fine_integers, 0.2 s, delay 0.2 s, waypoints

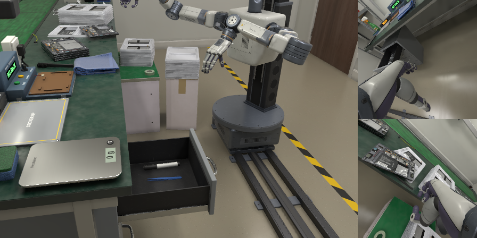R 521 -548 852, 3 -2 -100, 90 -43 4, 15, tips 17 26 106, 18 68 108, 6 43 74, -10 40 66, -22 39 60. L 461 147 685, 0 0 -100, -100 0 0, 96, tips 15 12 123, 21 -106 124, 4 -106 125, -13 -107 122, -28 -104 102. Base. Camera 1492 1261 1236, -52 -70 -48, -81 59 1
52093,-54768,85248,26289,16564,303,1450,1662,2601,10624,1751,6770,10787,599,4333,7431,-1007,4026,6616,-2160,3918,5960,46132,14735,68523,22224,-22196,2,9600,1502,1195,12310,2112,-10563,12425,401,-10617,12531,-1257,-10688,12155,-2806,-10438,10221,0,0,0

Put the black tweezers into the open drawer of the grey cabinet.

55909,-56329,83248,26200,16628,396,1412,1666,2593,10625,1748,6782,10793,694,4338,7394,-1021,4062,6618,-2132,3896,6014,46134,14755,68514,22227,-22195,-4,9600,1501,1195,12310,2112,-10563,12425,401,-10617,12531,-1257,-10688,12155,-2807,-10438,10221,-31,-48,-4
